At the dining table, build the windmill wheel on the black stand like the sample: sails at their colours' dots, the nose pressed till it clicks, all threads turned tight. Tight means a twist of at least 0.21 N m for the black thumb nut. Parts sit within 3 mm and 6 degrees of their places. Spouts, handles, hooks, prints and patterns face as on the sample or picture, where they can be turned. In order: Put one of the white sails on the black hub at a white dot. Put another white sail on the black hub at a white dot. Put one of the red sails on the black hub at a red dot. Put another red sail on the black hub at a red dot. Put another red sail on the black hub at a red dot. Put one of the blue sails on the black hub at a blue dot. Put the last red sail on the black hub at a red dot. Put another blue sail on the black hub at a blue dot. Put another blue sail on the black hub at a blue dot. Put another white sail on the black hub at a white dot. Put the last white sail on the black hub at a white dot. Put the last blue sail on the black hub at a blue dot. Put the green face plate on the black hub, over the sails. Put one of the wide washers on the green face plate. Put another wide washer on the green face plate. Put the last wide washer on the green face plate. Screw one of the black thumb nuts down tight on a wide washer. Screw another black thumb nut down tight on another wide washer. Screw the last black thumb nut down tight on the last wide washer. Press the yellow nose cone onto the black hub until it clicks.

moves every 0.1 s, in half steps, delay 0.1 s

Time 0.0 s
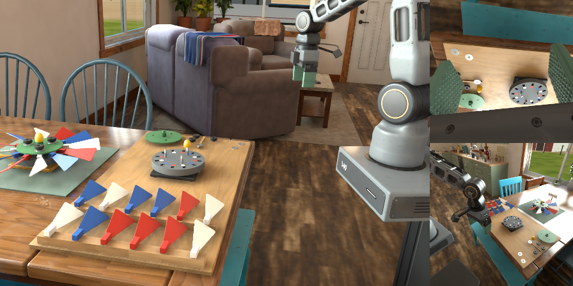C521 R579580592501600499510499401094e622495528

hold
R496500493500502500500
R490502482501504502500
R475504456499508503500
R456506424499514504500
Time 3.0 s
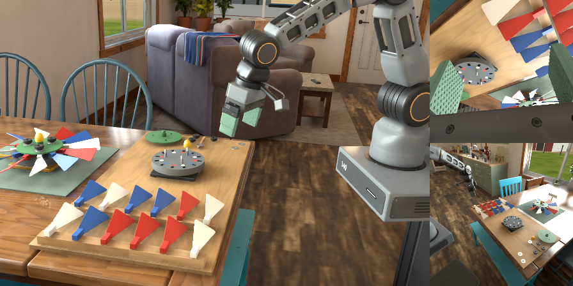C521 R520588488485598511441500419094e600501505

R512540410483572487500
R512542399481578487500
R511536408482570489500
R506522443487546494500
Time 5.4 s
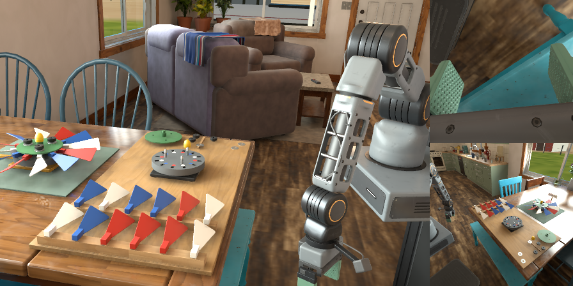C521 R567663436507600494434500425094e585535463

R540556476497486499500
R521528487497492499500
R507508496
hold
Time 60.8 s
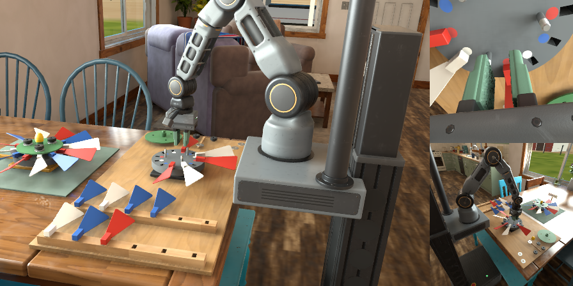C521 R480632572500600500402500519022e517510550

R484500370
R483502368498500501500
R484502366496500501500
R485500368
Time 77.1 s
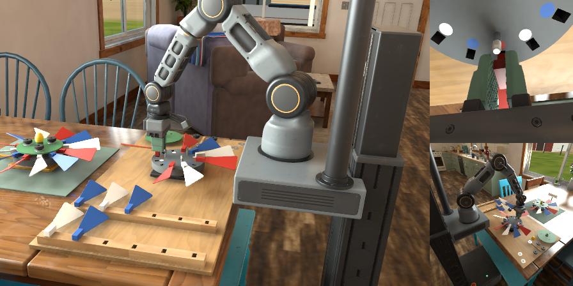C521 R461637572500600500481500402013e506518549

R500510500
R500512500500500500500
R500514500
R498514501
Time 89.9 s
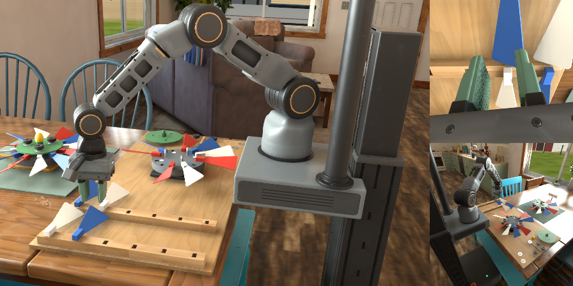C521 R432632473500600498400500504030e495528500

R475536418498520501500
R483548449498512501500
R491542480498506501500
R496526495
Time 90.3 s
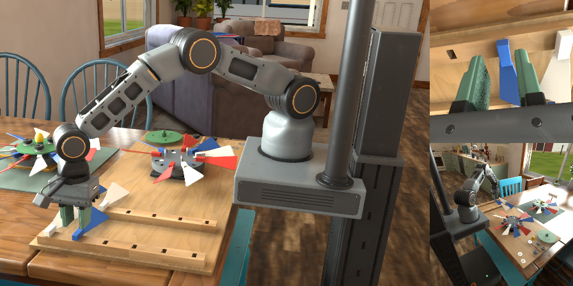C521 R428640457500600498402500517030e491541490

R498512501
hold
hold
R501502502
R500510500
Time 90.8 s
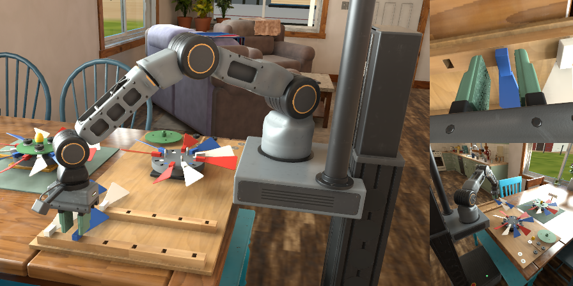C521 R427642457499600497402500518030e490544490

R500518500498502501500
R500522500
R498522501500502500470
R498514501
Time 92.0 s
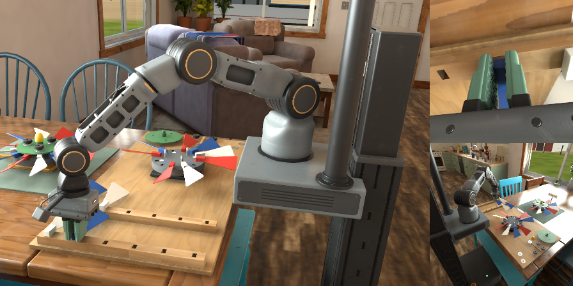C521 R427647457499600497402500519013e489547490

R501466502
R501446502
R501430502500498500500
R508430512500486500500
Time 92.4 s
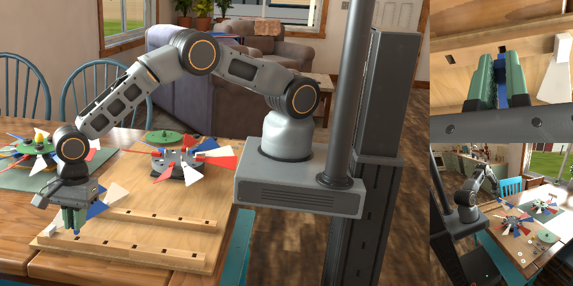C521 R427638457499600496402500519013e491542490

R517442526500470500500
R532466551502442499500
R543488572502416499500
R551500582502402499500
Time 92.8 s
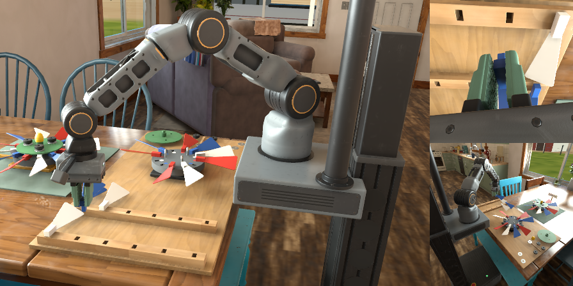C521 R432628465500600497401500487013e495531495

R552500586503398501500
R554500585503398501500
R555500587502396499500
R552502586502396499500
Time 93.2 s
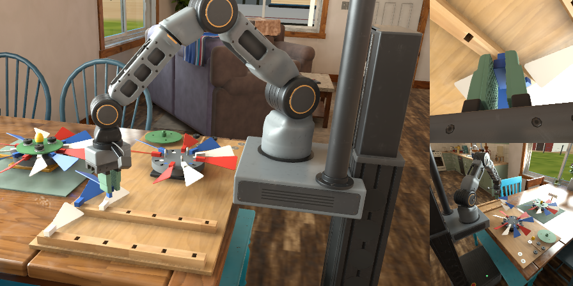C521 R444628483501600498436499423013e501520503

R552502586503396501500
R552500586503398501500
R553500588503398501500
R552500586503398501500
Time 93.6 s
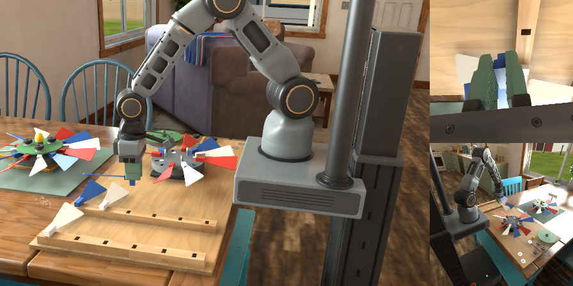C521 R455628502502600499506499400013e506513512

R552500586503396501500
R552500586502396499500
R552500586502396499500
R552500586500396500500
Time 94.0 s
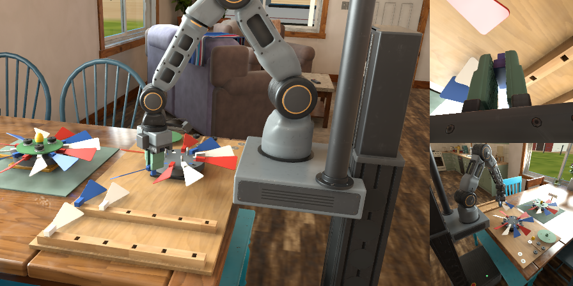C521 R467628520501600501574500432013e512507520

R551500582500402500500
R543500570502418499500
R532500552503438501500
R525500544503446501500
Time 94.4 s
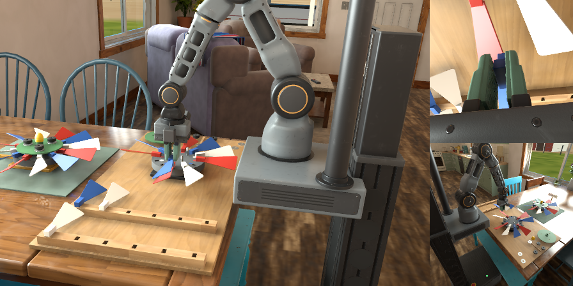C521 R477628535500600501600500491013e518504528

R525500542500448500500
R525500542499448498500
R527500544500448500500
R527500544502448499500
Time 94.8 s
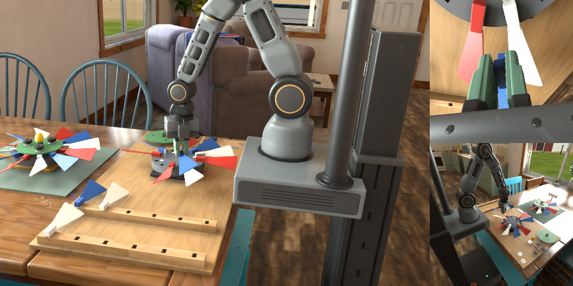C521 R483628544500600500596500529013e521503532

R527500544502448499500
R529508549502442499500
R532518552500438500500
R523532537499456498500
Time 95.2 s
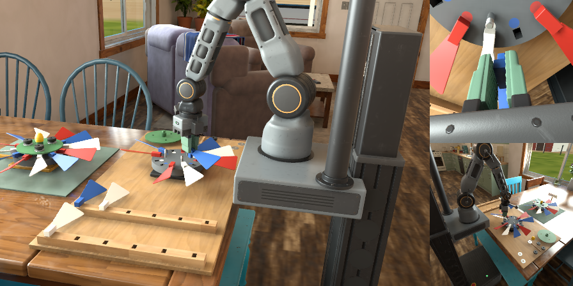C521 R490630556499600500572500569013e523503539

R510540516500480500500
R501534504502494499500
R500518500
R500506500
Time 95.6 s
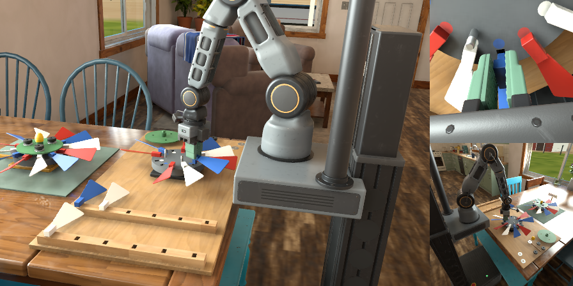C521 R491636558500600500566500575013e518507543

hold
hold
hold
R499500498
R499502498498498501500
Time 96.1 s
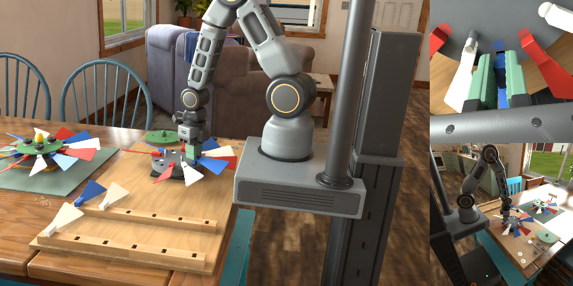C521 R491636558500600500566500575013e518507543

R499506498
R500508500
R500510500
R502512499
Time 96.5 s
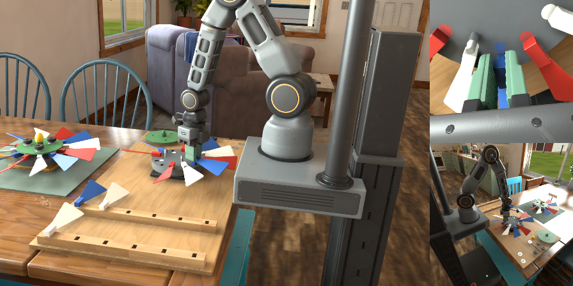C521 R491638558500600500565500576013e517508544

R502514499
R502514499
R501514497
R501516497
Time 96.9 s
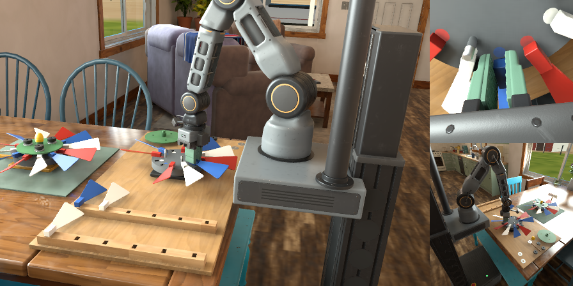C521 R491640558500600500565500576013e515509545

R502516499
hold
hold
R500510500
R500514500
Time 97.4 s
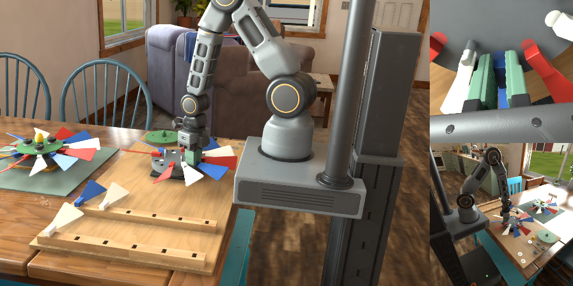C521 R491641558499600500565500576013e514510546

R500520500
R498500501500500500500
R500500500
hold
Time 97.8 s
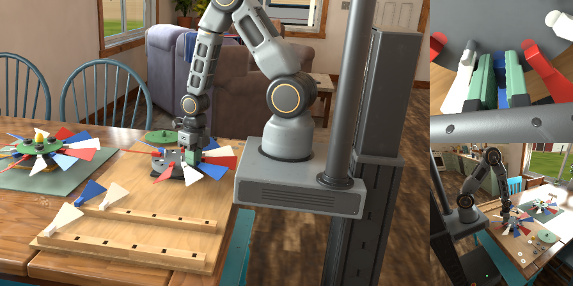C521 R491641558500600500565500576013e514510545

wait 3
R500502500500500500510
R502502499499500498507
hold
hold
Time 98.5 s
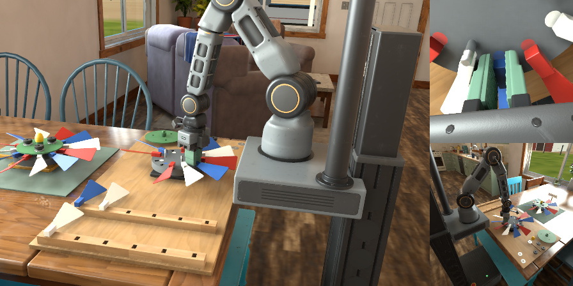C521 R491641558500600500565500576013e514510545

hold
hold
R498498501
R500490500
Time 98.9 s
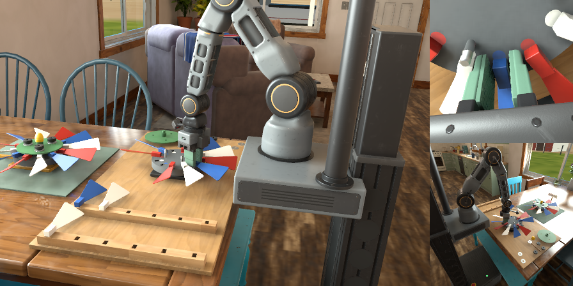C521 R491641558500600500565500576020e514510546

R499476498
R499462496500504500500
R496454495500508500510
R486466484500530500500
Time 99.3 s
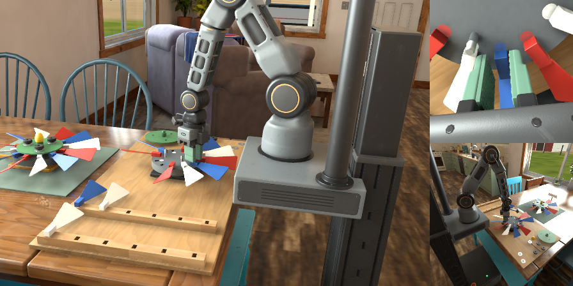C521 R491637557500600500566500575020e517507543

R473486469498558501500
R459498455498582501500
R455500448500596500500
R452500444501600502500
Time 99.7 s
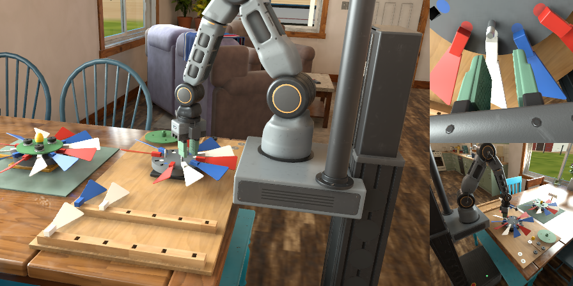C521 R485632552500600500589500545030e519505538

R452500444501602502500
R452500444500604500500
R454500444498604501500
R452500444498604501500
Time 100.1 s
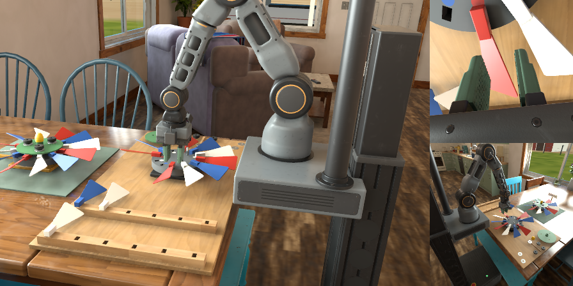C521 R475632540500600502596500473030e514507531

R452500444498602501500
R454500444499604498500
R454500444499604498500
R452500444498604501500
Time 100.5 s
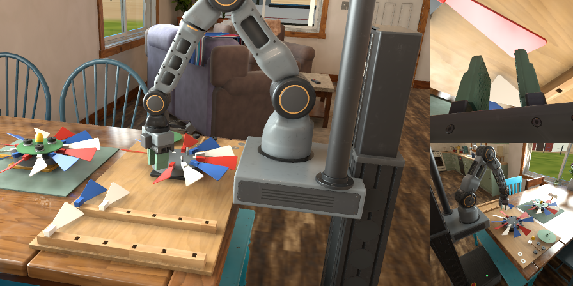C521 R465632528502600501551500414030e509510525

R452500444498604501500
R454500444498604501500
R454500444498602501500
R452498444497604499500
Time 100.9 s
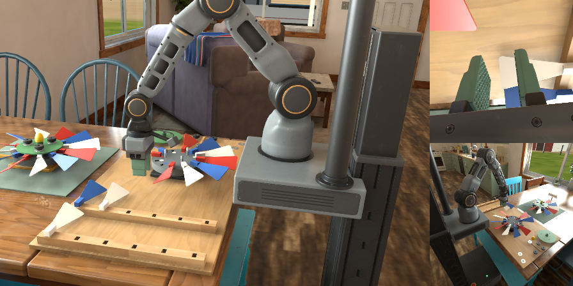C521 R455632516502600500477501403030e504514519

R452498444497604499500
R451500443497604499500
R454500444498602501500
R454506446498600501500
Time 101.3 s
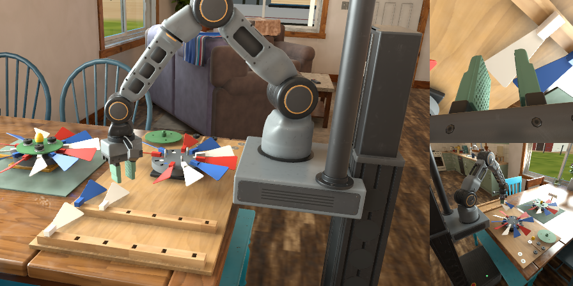C521 R444632504502600498416501445030e499519514

R456512450498596501500
R466528461498572501500
R479546475500546500500
R492544490500520500500
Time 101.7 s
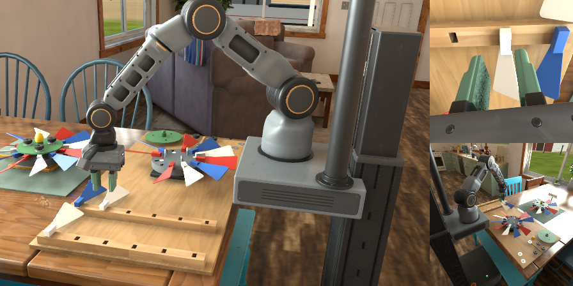C521 R435635494500600497400500509030e494526509

R497530499
R498514501498502501500
hold
hold
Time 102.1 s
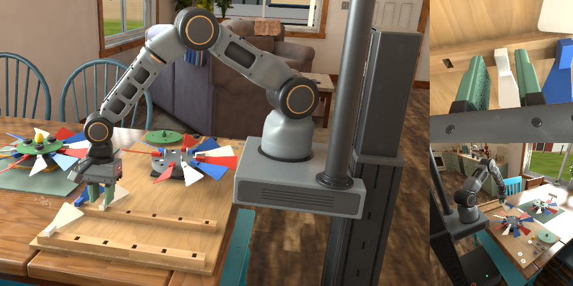C521 R434642492500600497402501518030e491531507

hold
R503508501501500502500
R503518501
R502524499
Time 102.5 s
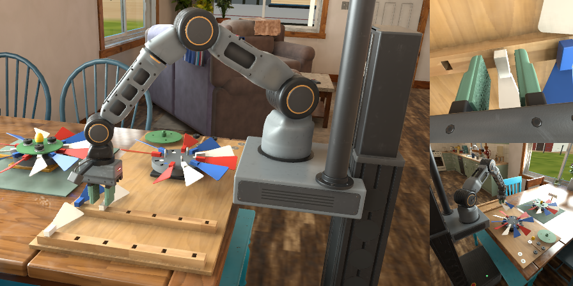C521 R434644492499600497402500518030e491531507

R499522498500500500470
R500514500
hold
hold
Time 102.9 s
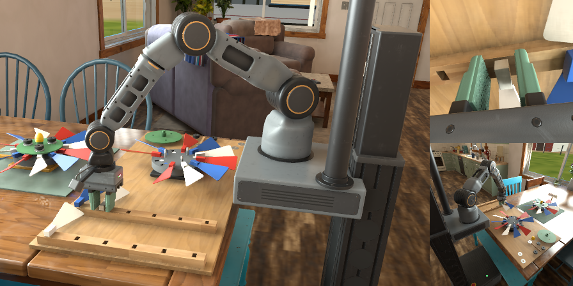C521 R434647492499600497402500518030e489534507

hold
hold
hold
hold
